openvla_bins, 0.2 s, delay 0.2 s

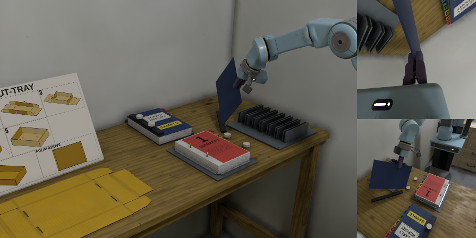R 211 -122 1592, -38 55 74, -92 -18 -34, 2. Base. Camera 1531, 3 -91 -41

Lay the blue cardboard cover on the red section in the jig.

124 119 115 97 153 156 0 128 128 128
